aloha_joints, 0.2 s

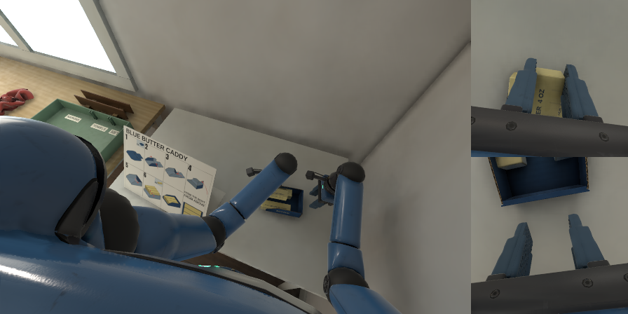R joints -8 18 82 12 -101 87, 534 -107 80, -5 20 -98, 97 23 0, 44. L joints -23 16 85 -15 -110 -59, 484 106 79, -6 29 -96, 98 22 0, 31. Torso joints 726. Base. Camera 96 31 861, 52 24 -82, 43 -90 0
[-0.394, 0.273, 1.483, -0.259, -1.919, -1.023, 0.33, -0.137, 0.322, 1.432, 0.209, -1.770, 1.521, 0.47, 0.726, 0.000, 0.000, 0.000]

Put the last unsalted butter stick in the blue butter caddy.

[-0.395, 0.267, 1.421, -0.252, -1.852, -1.005, 0.24, -0.137, 0.322, 1.432, 0.209, -1.770, 1.521, 0.47, 0.726, 0.000, 0.000, -0.001]
